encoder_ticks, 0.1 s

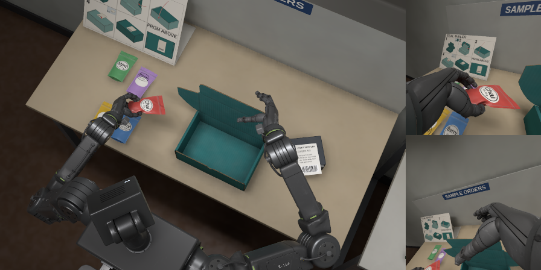R joints 64 45 -43 116 -113 60 -92, 541 -61 476, 5 86 -51, 100 -9 -4, 81, tips 13 -10 103, 18 89 104, 3 90 105, -11 90 102, -24 88 86. L joints -18 32 11 126 20 -53 72, 466 324 188, 51 -45 -73, -71 -70 -6, 39, tips 13 -14 104, 20 -66 105, 5 -65 105, -8 -34 55, -18 -33 49. Torso joints 829. Base. Camera -37 -278 1927, 28 19 -94, 50 -87 -3
2777,2559,1558,3363,757,2734,1004,81,13,-10,103,18,89,104,3,90,105,-11,90,102,-24,88,86,1842,2413,2178,3484,2279,1442,2869,39,13,-14,104,20,-66,105,5,-65,105,-8,-34,55,-18,-33,49,829,0,0,2048

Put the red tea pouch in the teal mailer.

2777,2559,1559,3363,758,2734,1004,81,13,-10,103,18,89,104,3,90,105,-11,90,102,-24,88,86,1915,2439,2065,3488,2329,1441,2815,37,13,-16,104,20,-66,105,5,-65,105,-8,-34,54,-18,-33,49,829,0,0,2048
